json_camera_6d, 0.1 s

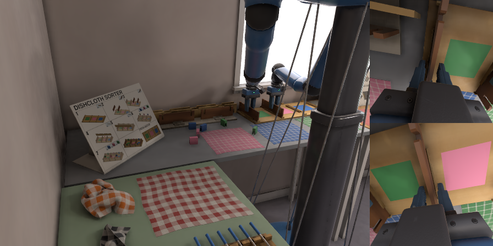R 542 -104 1758, -1 93 38, 94 -11 31, 28. L 383 -84 1708, -1 93 38, 94 -12 31, 28. Base. Camera 629, 0 -93 -38
{"right": {"position": [0.542, -0.104, 1.758], "rotation": [-0.328, -0.359, 0.874, 0.945, -0.113, 0.308], "gripper": 0.028}, "left": {"position": [0.383, -0.084, 1.708], "rotation": [-0.329, -0.360, 0.873, 0.944, -0.119, 0.307], "gripper": 0.028}, "base": [0.000, 0.000, 0.000]}

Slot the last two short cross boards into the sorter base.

{"right": {"position": [0.544, -0.126, 1.748], "rotation": [-0.325, -0.359, 0.875, 0.946, -0.112, 0.306], "gripper": 0.028}, "left": {"position": [0.378, -0.111, 1.696], "rotation": [-0.309, -0.361, 0.880, 0.951, -0.115, 0.287], "gripper": 0.028}, "base": [0.000, 0.000, 0.000]}
